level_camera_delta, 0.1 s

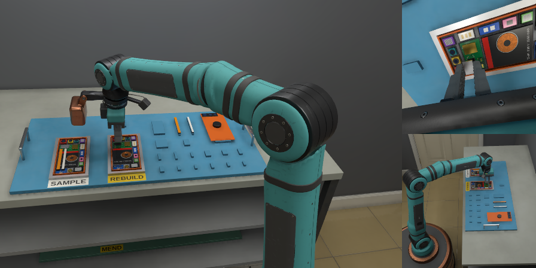R -202 663 953, -1 100 10, 15 10 -98, 16. Camera 710, 4 55 83, 100 -8 0

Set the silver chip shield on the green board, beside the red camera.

R498505495501492501498
